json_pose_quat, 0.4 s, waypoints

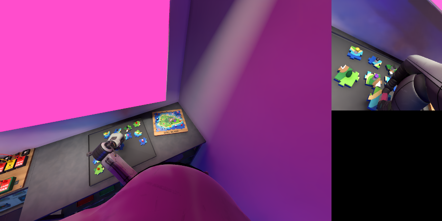R 390 398 85, 4 1 -100, 98 21 4, 4, tips 20 38 148, 22 70 150, 8 54 76, -14 51 67. Base. Head 9 50. Camera 106 12 868, 64 10 -76, 15 -99 0
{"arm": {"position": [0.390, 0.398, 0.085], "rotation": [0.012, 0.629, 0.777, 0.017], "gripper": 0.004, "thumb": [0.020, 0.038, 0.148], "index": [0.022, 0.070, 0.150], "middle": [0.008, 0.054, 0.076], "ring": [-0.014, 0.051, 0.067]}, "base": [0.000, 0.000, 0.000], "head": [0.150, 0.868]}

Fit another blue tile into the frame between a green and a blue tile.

{"arm": {"position": [0.414, 0.364, 0.088], "rotation": [0.009, 0.464, 0.885, 0.025], "gripper": 0.000, "thumb": [0.021, 0.049, 0.145], "index": [0.023, 0.058, 0.146], "ring": [-0.014, 0.051, 0.068]}}
